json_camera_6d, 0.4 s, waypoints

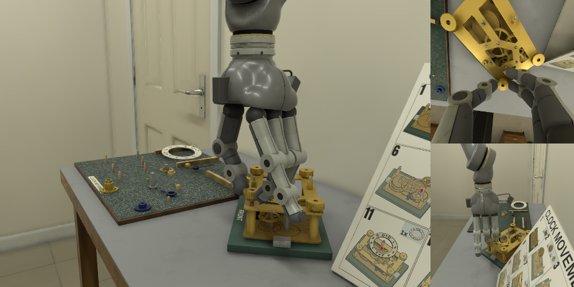R 51 58 516, 1 98 19, 64 14 -75, 20, tips 0 -21 176, 30 15 176, 0 22 178, -30 103 174. Base. Camera 267, 1 -97 -22
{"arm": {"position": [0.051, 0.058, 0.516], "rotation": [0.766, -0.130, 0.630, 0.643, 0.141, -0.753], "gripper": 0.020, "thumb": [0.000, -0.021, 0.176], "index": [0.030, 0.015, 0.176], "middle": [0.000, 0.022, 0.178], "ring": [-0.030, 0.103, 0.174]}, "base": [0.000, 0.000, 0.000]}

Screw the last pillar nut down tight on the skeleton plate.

{"arm": {"position": [0.050, 0.058, 0.515], "rotation": [0.772, -0.126, 0.623, 0.636, 0.142, -0.759], "gripper": 0.005, "thumb": [0.000, -0.014, 0.174], "index": [0.030, 0.015, 0.177], "middle": [0.000, 0.013, 0.176], "ring": [-0.030, 0.108, 0.170]}, "base": [0.000, 0.000, 0.000]}
